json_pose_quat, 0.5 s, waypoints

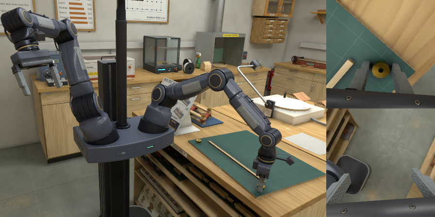R 256 -390 440, 35 20 -91, 50 -86 0, 110. L 595 365 24, 0 0 -100, 51 -86 0, 40. Base. Camera 1159 -488 675, -80 50 -33, 51 86 4
{"right": {"position": [0.256, -0.390, 0.440], "rotation": [0.054, -0.944, -0.256, -0.201], "gripper": 0.110}, "left": {"position": [0.595, 0.365, 0.024], "rotation": [0.001, 0.964, 0.267, 0.002], "gripper": 0.040}, "base": [0.000, 0.000, 0.000]}

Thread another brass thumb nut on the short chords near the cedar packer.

{"left": {"gripper": 0.020}}
